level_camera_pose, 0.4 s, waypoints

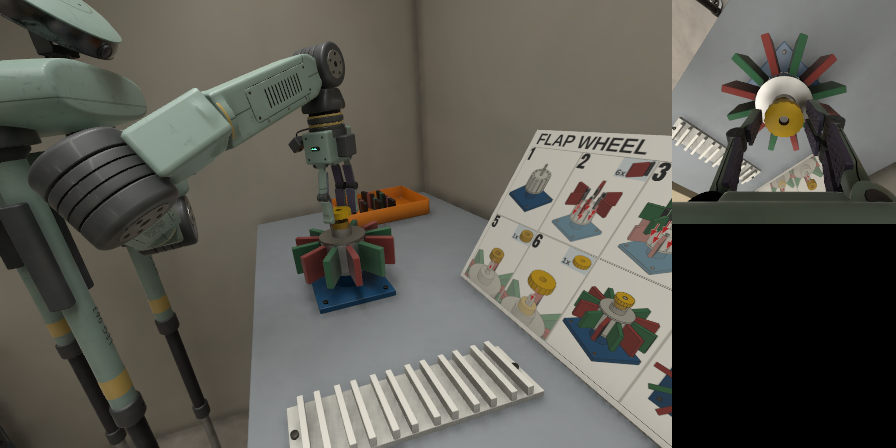R -21 178 582, 0 100 0, 53 0 85, 56. Base. Camera 349, -5 34 94, 99 14 0
R495545396500600500553500585056 B500500500

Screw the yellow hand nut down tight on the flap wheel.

R495545396501600500469500595056
